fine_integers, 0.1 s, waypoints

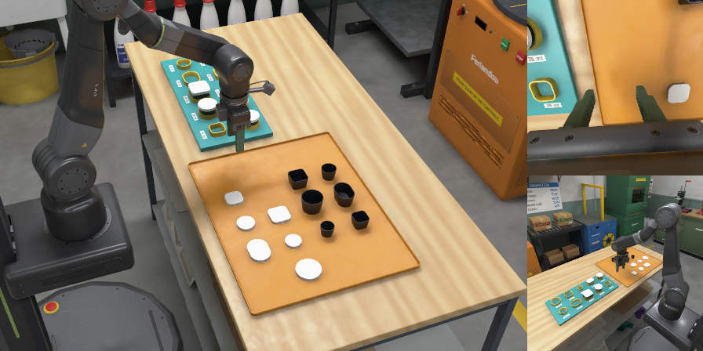R 488 26 912, 0 1 -100, -1 -100 -1, 56. Base. Camera 68 -1273 2015, 27 69 -67, 94 -35 1
48810,2605,91162,-31359,208,4,5641,0,0,0

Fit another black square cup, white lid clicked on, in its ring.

47052,-2075,91162,-31406,1,-2,5641,-27,-16,1
